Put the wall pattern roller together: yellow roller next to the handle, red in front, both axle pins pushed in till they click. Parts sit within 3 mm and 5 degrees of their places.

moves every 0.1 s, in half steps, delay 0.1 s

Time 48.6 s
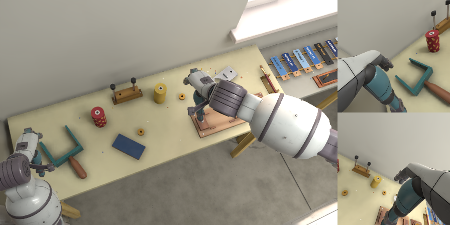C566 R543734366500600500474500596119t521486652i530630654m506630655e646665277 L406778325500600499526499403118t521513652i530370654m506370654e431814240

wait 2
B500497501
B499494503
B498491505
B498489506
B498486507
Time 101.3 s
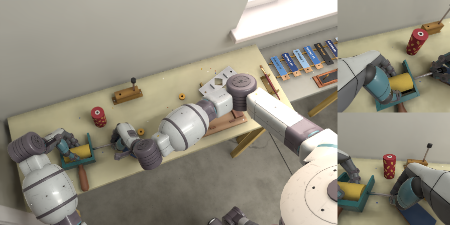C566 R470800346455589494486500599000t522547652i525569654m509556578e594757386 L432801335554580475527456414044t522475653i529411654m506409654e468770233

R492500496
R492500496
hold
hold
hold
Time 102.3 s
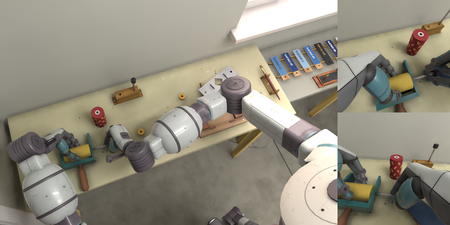C566 R463800344455589494486500599000t522547652i525569654m509556578e588757382 L432801335554580476527456415044t522475653i529411654m506409654e468770233

R478500492
R482498494
R482500494
R481498492
R484498493
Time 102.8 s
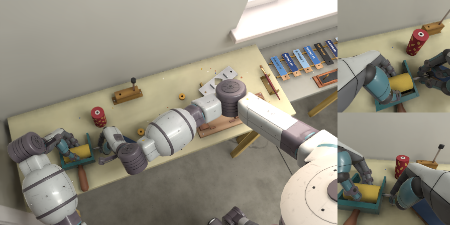C566 R457800342455589494486500599000t522547652i525569654m509556578e583757379 L432801335554580476527456415044t521475653i529412654m506409654e468770233

R489498496
hold
hold
hold
R499500498t502507498i501493498 Lt501492499i500505499m500504499
Rt501500500i500499500 Lt500501500i500501500m500501500
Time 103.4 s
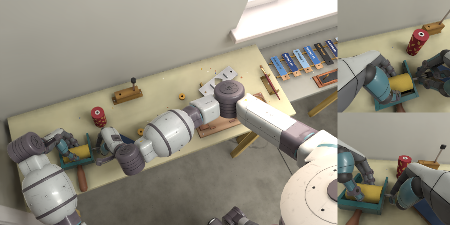C566 R456800341455589494486500599000t521547652i525569654m509556578e581757378 L432801335554580476527456415044t521475653i529412654m506409654e467770233

Rt500499500i500501500 Li500499500m500499500
Rt500499500
Rt500499500i500501500 Lt501500500i500498500m500499500
Rt500498500i500501500 Lt500501500m500499500
Rt500495500i499505500m500500501 Lt500504500i500496500m500496500
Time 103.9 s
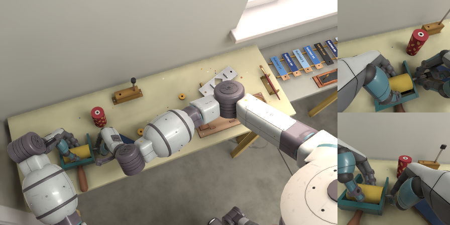C566 R455800341454589494486500599000t521546652i525570655m509556578e581757378 L432801335554580476527456415048t521477653i529410654m506408654e468770233

Rt500491500i498509500m500499506 Lt500505500
Rt500489501i498511500m500497506 Lm500498500
Ri499508500m499499508 Lt500503500m500499500
Ri499505500 Lt500501500m500499500
Rt500498500m500501505 Lt500499500
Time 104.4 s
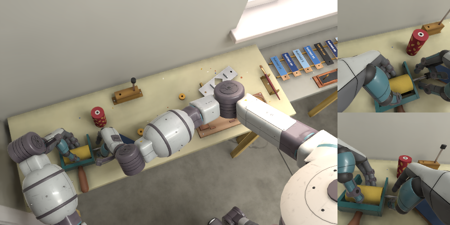C566 R456800341454589494486500599014t521534653i523582654m509554586e581757378 L432801335554580476527456415055t520482653i529406654m506405654e468770233

Rm500501504
Rm500500503
R507500502m500500503e502492506 L500494503m500499500
R518500506 L498478507
R533500512 L494458512i500499500
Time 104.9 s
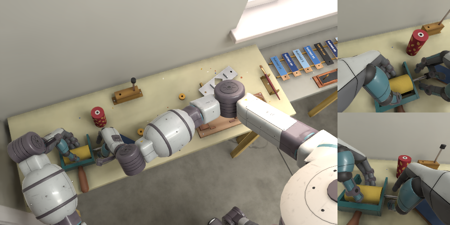C566 R456800341454589494486500599016t521533653i523584655m509554592e582756378 L432800335554580476527456415055t520481653i529406654m506404654e468770233

R549500517 L492442519t501500500i500498500
R557500516e547502529 L486442514505500506500
R557500516500498500500e547498529 L476460499510500515500t501499500
R545500505500494500500e543500525 L465484479515498522500
R528498490500490503500e532500518 L458500470520498525500
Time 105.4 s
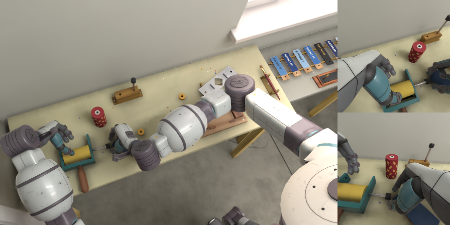C566 R470800345454589493485500599016t521533653i523584655m509554593e592757385 L428788338548585480531462413055t521481653i529404654m506404654e465765235

R516498479500486503500 L454508465523498528500
R511498478498484504500 L454512462522498531500
R508498481498486504500 L457512465524498530500
R507500484500488503500 L459512469523498528500
R505500491 L469518474518498522500
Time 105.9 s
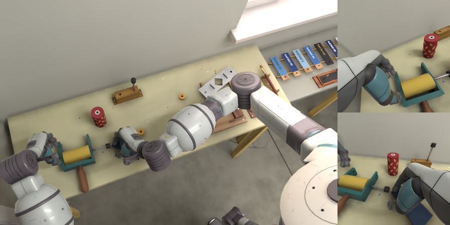C566 R473799340452587487473499596016t521533653i523584655m509554593e599757388 L415791329524597499539490408055t521480653i529404654m506404654e467769217

R502500496498498501500 L481532482510500515500
L492542493505500509500
L498536501
L501524502
L500510500
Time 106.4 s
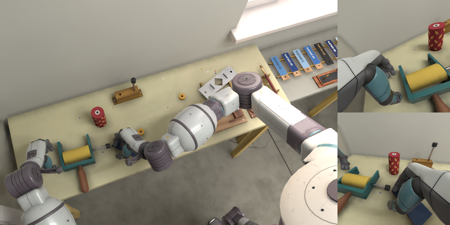C566 R474799339452587486471500596016t521533653i523584655m509554593e600757389 L411799327514599506540500408055t521480653i529404654m506404654e471774208

L502504499
hold
hold
R492500496500496500500 L507502499
R487500493500494500500 L516504497502498499500
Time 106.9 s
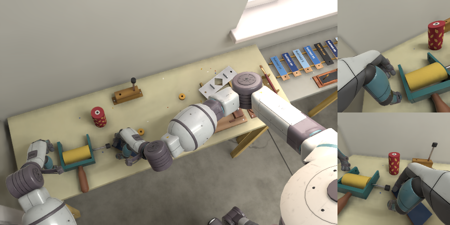C566 R474799339452587486471500596016t521533653i523584655m509554593e600757389 L411799327514599506540500408055t521480653i529404654m506404654e472775208

R489500493 L520506496502496499500
R495500497 L519506498
R489500496e487494497 L514502499
R478500495 L510502502
R470500491 L508502504i501500500
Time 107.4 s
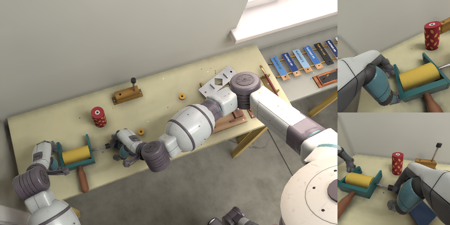C566 R471799337452587485469500595016t521533653i523584655m509554593e598757388 L415800326514599507542500409055t520480653i529404654m506404654e474776205

R466500486 L511502504
R462500485 L511500504
R456500484e461496480 L511500504t503501500
R456500484e461492480 L508502504i502500500
R459500484e465496482 L505502503t504501501
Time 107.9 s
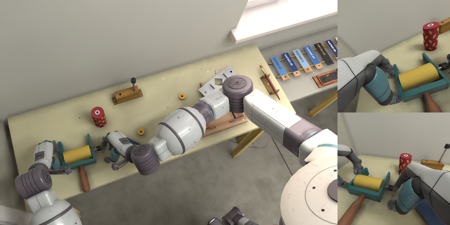C566 R461799335453587485469500595016t521533653i523584654m509554593e590757384 L417800326514599507542500409055t520479653i529404654m506404654e474777205

R466500486i500500501
R470500488 Lt504502501i502501501
R476500489498496501500 Lt506503501i503502501
Lt508505501i503504500
Ri500502500 L518506506500502497500t510505501i504504500
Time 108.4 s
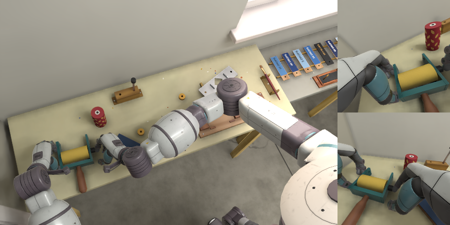C566 R457799333454587485470500595015t521533653i523583655m509554593e584756380 L415800326513599507543501410053t516477653i528402655m506404654e474776205

Lt511506501i504504500
Lt512506501i504505500
R488500494t500501500i500499500 L516504507t513507500i505504500m500499500
R499496498500496503500 L505500503t513508500i505503500
R511492504501496502500t501509498i501492498m500500499 L494496499500502500500t513508500i505502500m500499500
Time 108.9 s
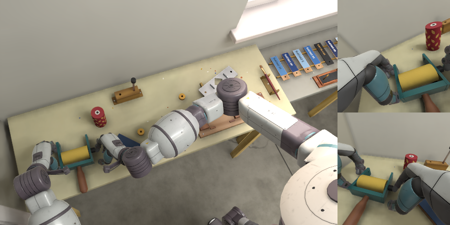C566 R457799333454588486470500596015t521533653i523583655m509554593e584756380 L415800326514599507543500410055t519480653i529404655m506403654e474776205

R524484511504494499500t502521494i503480494m500500496e519484521 L490492498t511506500
R533480519507492497500t503531489i505470489e524474530 L493488498i501499500
R531480529517486492500t503525491i504477491m500500496e521464532 L495488497t497498500i498497500
R524484530522480490500t501513496i502488496m500500496e515458531 L496492498t492496500i497497500
R518478532528478490500t499485504i498515505m500500504e511450532 L492492499501500502500t491495500i497498500
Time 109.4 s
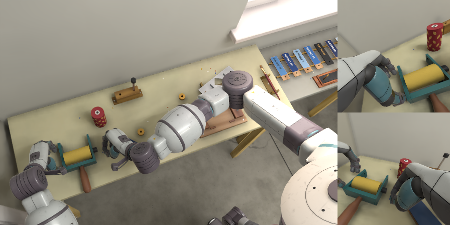C566 R464795338458590491463492593000t522551649i526566650m509554588e588752386 L413798325514599507542500409061t529486653i532404655m505403654e473775205

R518480532528478490500t499484504i498515505m500500503e511452530 L493492498
R516480533527478489500e513452528 L495490497500502503500
R518478532527478489500i499505501m500500502e511450527 L494488499
R519480533527478489500e513450526 L494492499
R519480533527478489500e514452524 L497486500500500503500
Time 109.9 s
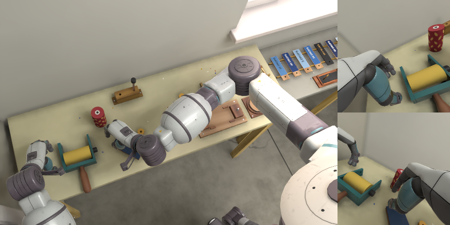C566 R469790347467594507444474579011t521536653i523581655m509554591e591739394 L411795325512599507542501409058t521482653i530403655m505403654e472774205

R518480532528478490500e516452523 L507452505500506510500
R521482532528480490500t500501500e518452522 L522418511503512516500
R521480532527480489500 L528400513504514520500
R521480532527478489500 L530402515502514522500
R519482531527478489500 L531416516502516522500
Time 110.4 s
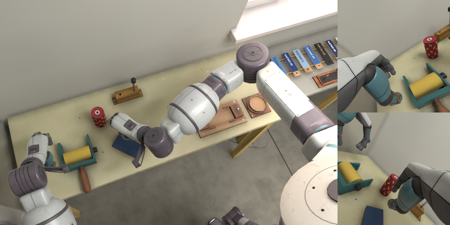C566 R474784357473593526427463557011t521536653i523581655m509554592e596726400 L415778327500600508534508406058t521482653i530403655m505403654e469770205

R518482532527478489500 L535428518502518522500
R519482533527478489500e525450518 L539444520502518524500
R521482532528478490500e524448517 L543456522503518526500
R521480532528478490500 L548472525504520527500
R521482532527478489500 L550486527504520527500
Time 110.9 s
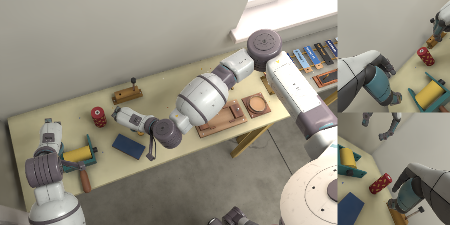C566 R480779366474586544414459530011t521536653i523581655m509554592e602713405 L424761333479597512515515402058t521482653i530403655m505403654e465765205

R519482533527480489500 L551496528504520527500
R521484532527480489500e527452511 L554500529503520529500
R521482532527478489500 L554502529503522529500
R519480533527478489500 L554504529503522529500
R522484534527478489500 L554504529504522527500
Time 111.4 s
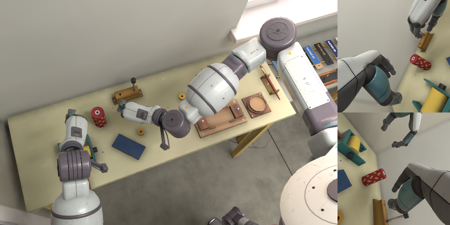C566 R485774375472575560407464502011t521536653i523581655m509554592e610701408 L437760341457588521491519402058t521482653i530403655m505403654e467767205

R522484534527478491500e533458506 L554502529505520529500
R522484534527478491500e536456507 L554502529504520530500
R522482534527480489500 L554504529503522529500
R521484532527480489500 L553506527503522529500
R521484532525480490500 L550510527504520530500
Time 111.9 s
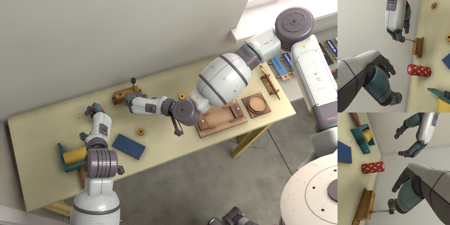C566 R491768385466561572406476476011t521536653i523581655m509554592e619691410 L451760349440573533468516407058t521482653i530403655m505403654e469770205

R517488527521482491500 L550526527504520530500
R514488524517486492500 L547542526503522529500
R511494517513490494500 L542560523504522527500
R506494511509494495500 L536574520504520527500
R502498506e502488499 L530576515503516523500
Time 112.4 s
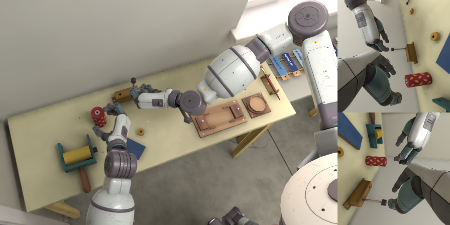C566 R494765391459550576409487460011t521536653i523581655m509554592e627684410 L463770356430553548447507415058t521482653i530403655m505403654e473775204

R500498503500498500500e502492499 L524564511502514519500
L519548508501510514500
L511530507500508510500
L505518503
hold
